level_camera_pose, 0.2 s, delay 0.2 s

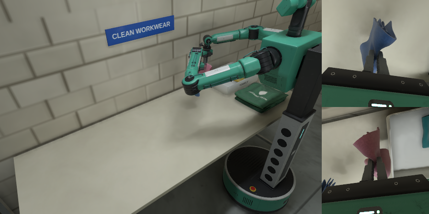R 355 780 1739, -3 100 -3, 83 4 56, 8. L 228 765 1437, 0 100 0, 98 0 20, 8. Base. Camera 1025, -3 58 81, 100 5 0
R589695685497600497583504556008 L557691609500600500598500520008 B500500500

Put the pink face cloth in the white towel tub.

R586703684492599494583510555006 L556691607500600500596500529005
